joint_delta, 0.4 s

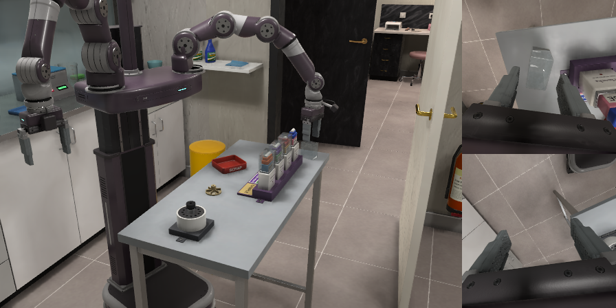R joints 59 16 31 101 0 32 -59, 245 -495 260, 0 0 -100, 0 100 0, 94. L joints 38 64 20 60 1 37 142, 452 489 96, 0 -1 -100, 0 -100 1, 59. Torso joints 899. Base. Camera 1335 -962 696, -62 68 -38, 74 67 -1

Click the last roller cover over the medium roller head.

L502553502468497473501500 B500500500
